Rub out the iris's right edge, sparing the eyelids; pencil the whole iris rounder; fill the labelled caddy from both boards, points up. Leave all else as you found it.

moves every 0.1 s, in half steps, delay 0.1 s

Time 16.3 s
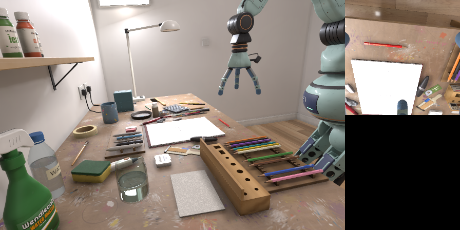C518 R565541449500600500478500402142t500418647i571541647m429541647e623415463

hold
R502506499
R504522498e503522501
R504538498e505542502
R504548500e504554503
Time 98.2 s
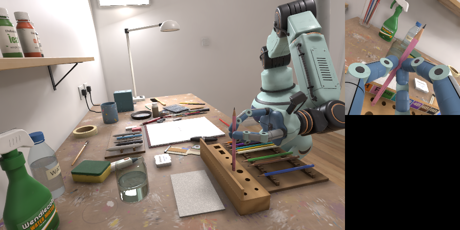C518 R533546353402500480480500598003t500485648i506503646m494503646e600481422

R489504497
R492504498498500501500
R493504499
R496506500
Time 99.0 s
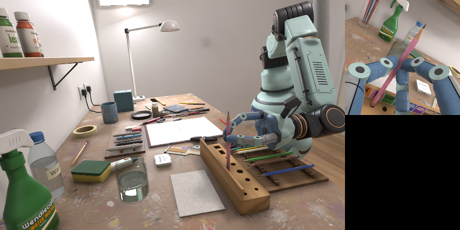C518 R530548352402500480480501598003t500485648i506503646m494503646e598484422

R500508500
R500510500
R500510500
R500510500
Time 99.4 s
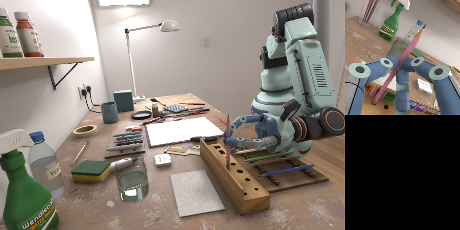C518 R530550352402500480480501598003t500485648i506503646m494503646e598485421

R500510500
R500510500
R500510500
R500510500
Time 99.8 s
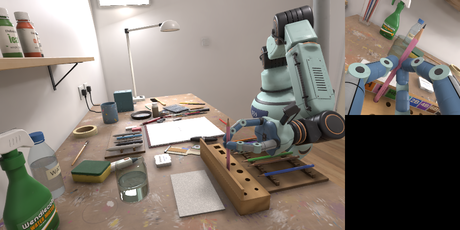C518 R530552352402500480480501598003t500485648i506503646m494503646e598487421

R500510500
R500510500
R500510500
R500510500
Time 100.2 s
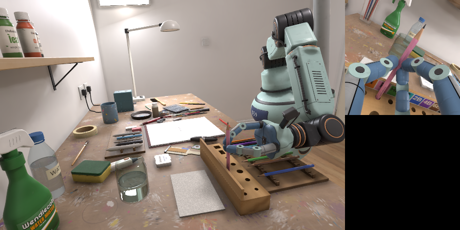C518 R530554352402500480480501598003t500485648i506503646m494503646e598489420

hold
hold
Rt500506497i496496497m503496497
Rt500495499i504502500m496502500
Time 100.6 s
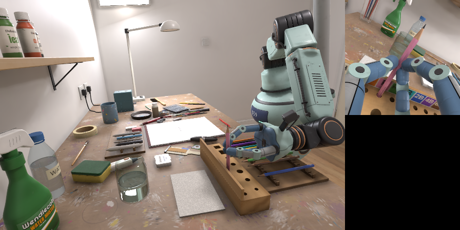C518 R530556352402500480480501598003t500485648i506503646m494503646e598490420

hold
Rt500495499i504502500m496502500
Rt500494499i504503500m496503500
Rt500498500i503502501m498502501
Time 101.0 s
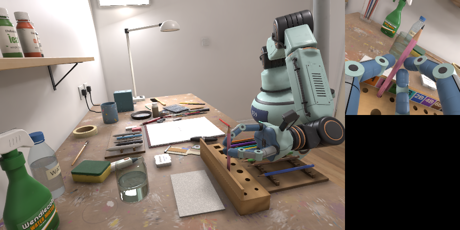C518 R530556352402500480480501598013t500479647i510505646m490506645e598490420

Rt500501500i501501501m499501501
Rt500503500
hold
Rt500502500
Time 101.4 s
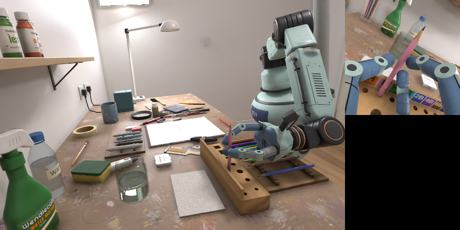C518 R530556352402500480480501598016t500480647i512507647m488507646e598490420

hold
hold
R514498504
R529498507500498500500
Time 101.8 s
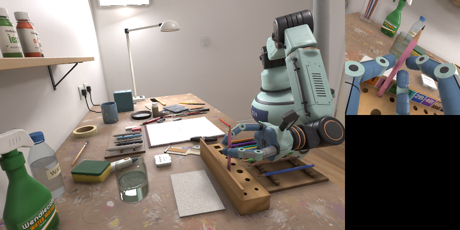C518 R530556352402500480480501598015t500481647i512507647m488507646e598490420

R544496510501492493500
R553496510500484484500
R541498510496472468500
R523502508493464454500
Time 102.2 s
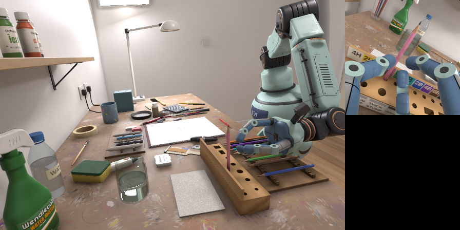C518 R540555354405508471471503596014t500481647i512507647m488507646e601482422

R514504506490462442500
R518508504487462432500
R522508502489466424500
R522508502493470422500
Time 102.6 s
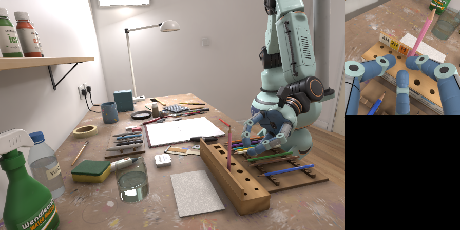C518 R545558354428542444453529583014t500481647i511507647m488507646e596461435

R522506502500476428500
R522506502506480435500
R520508499515484440500
R519512501529486439500
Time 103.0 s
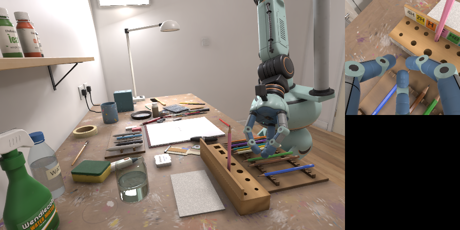C518 R552560354467570437460551576014t500481647i511507647m488507646e590451447

R522512499539488445500
R523510497545492458500
R519512501551498473500
R518512500556502486500
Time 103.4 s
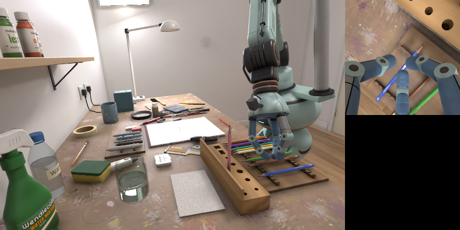C518 R557564356500592461472538588014t500481647i511507647m488507646e586455446

R518512500558504494500
R518512500554508503500
R515510499543510509500
R512508498530508509500
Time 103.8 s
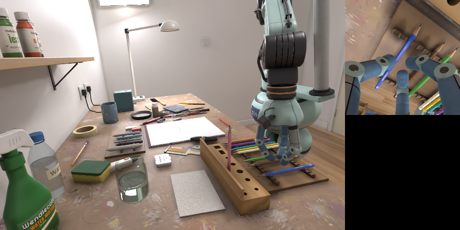C518 R561566357502600499477501597014t500481647i511507647m488507646e588469434

R506504499516504505500
R502502499506502503500
hold
hold
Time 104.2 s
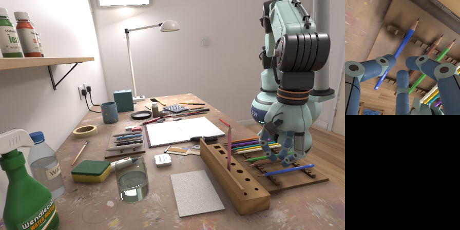C518 R562567357498599510481490598014t500481647i511507647m488507646e591476428

hold
R500516500
R500532500
R500538500
R500532500
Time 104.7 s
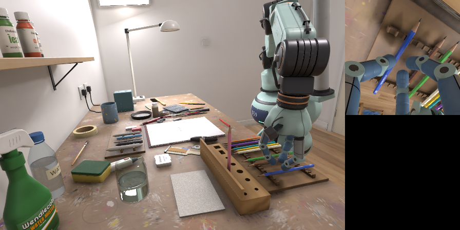C518 R563570357498599510481489598014t500481647i511507647m488507646e591478427

R500518500
R500504500
hold
hold
